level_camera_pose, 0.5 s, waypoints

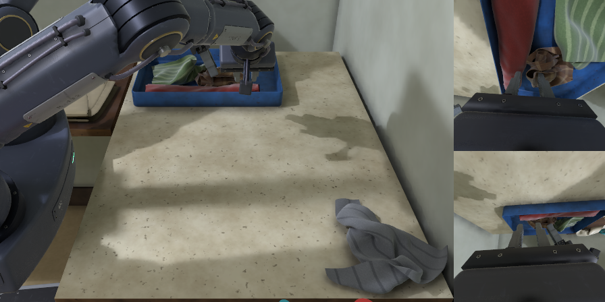R 42 482 950, 1 77 64, -100 2 -2, 26. L -38 539 1106, 39 92 -1, -10 5 99, 36. Base. Camera 611, 0 59 81, 100 0 0
R511621487501577564400502498026 L491635527539592499490505599036 B500500500

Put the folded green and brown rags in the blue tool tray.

R511621488 L491636527539592500489505599029
